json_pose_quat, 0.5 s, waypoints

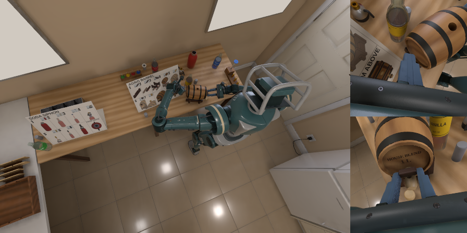R 338 20 108, 34 80 -50, 92 -40 -1, 32. L 426 229 177, 20 -59 -78, -95 -32 -1, 0. Base. Camera -90 590 1380, 25 -17 -95, -36 -93 7
{"right": {"position": [0.338, 0.020, 0.108], "rotation": [0.279, -0.727, -0.473, -0.413], "gripper": 0.032}, "left": {"position": [0.426, 0.229, 0.177], "rotation": [0.189, 0.767, -0.552, 0.268], "gripper": 0.000}, "base": [0.000, 0.000, 0.000]}

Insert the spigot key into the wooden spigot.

{"right": {"position": [0.338, 0.020, 0.109], "gripper": 0.046}, "left": {"gripper": 0.045}}
